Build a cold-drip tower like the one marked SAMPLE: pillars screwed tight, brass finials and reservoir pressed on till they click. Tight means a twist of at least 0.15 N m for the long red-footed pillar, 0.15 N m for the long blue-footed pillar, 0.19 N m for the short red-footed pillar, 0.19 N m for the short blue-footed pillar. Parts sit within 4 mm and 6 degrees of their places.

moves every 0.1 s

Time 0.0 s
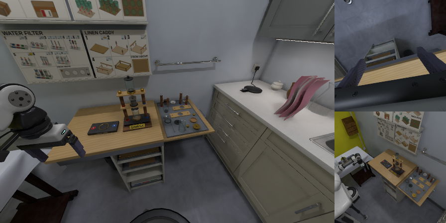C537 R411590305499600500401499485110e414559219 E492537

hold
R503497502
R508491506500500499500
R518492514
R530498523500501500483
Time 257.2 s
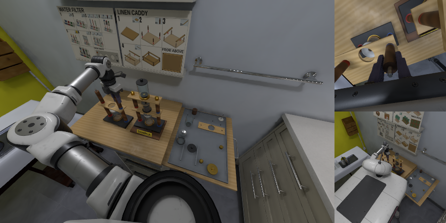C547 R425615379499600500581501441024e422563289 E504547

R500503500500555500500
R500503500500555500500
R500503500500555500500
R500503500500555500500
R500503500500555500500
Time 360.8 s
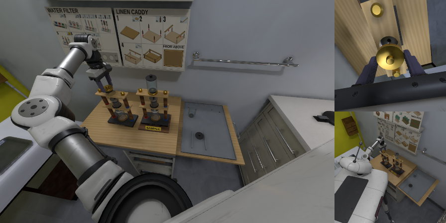C547 R414597386500600500475500403057e423556298 E479547

R510507498
R506509499
R503511500
R501511500
R500511500
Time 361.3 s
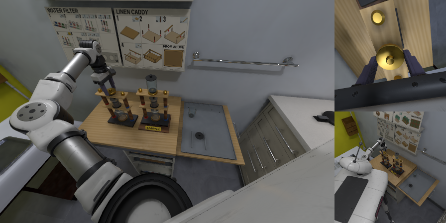C547 R416602386500600500475500403057e421558297 E479547

R500510500
R500506500
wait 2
R500501500
R500500500500500501515
hold
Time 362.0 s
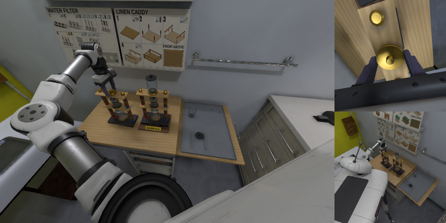C547 R417604386499600500475500403057e420559296 E479547

R499500500500500500500
hold
R500498500
R501489500
R502479499
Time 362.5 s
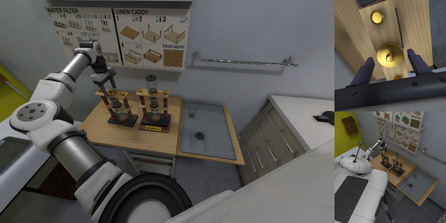C547 R416600386499600500475500403072e421558296 E479547

R509478495
R519483489
R534486480500502500500
R547488473500505500503
R555490468500507500500
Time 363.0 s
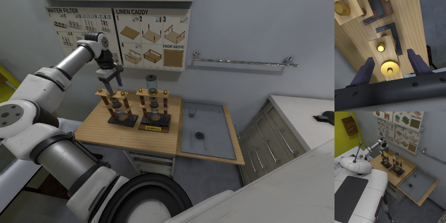C547 R433592376499600501470500404072e418552290 E479547

R560493467499508499504
R562496468499509499500
R563500469499511499500
R564505471499512499500
R565509475499512499500
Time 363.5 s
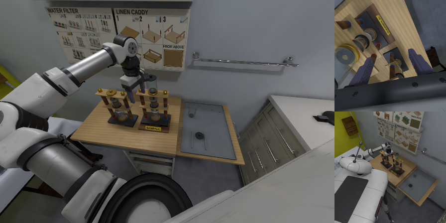C547 R463592361499600501455500411076e417549285 E479547

R565515481499512499500
R566520489500513499500
R565525500500513499500
R562527512499513499500
R557529524499513499500
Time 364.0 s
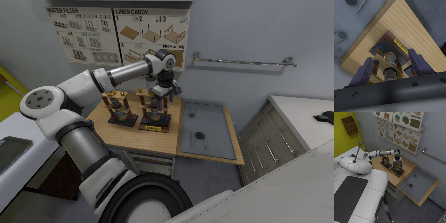C547 R501604359500600500433500426076e427552302 E479547

R553531531500512499500
R549533536501512500500
R547534539501512500500
R546535541501511499500
R544537541501510499500
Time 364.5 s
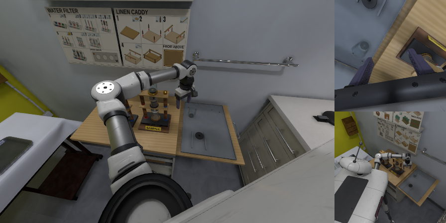C547 R528623379500600499419500442076e451562325 E479547

R543538541501509500500
R542539540501508500500
R538539537501507500500
R533538534501505500500
R523531525501503499500
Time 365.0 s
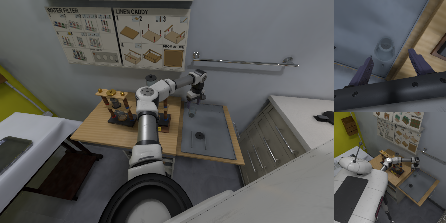C547 R548643397500600499412499453076e481575336 E479547

R514524515
R505513507
hold
hold
hold
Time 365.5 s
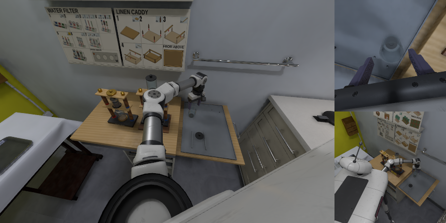C547 R551648400500600500412500453076e487579337 E479547

R498508501
R497516500
R497522500
R499523500
R501520500
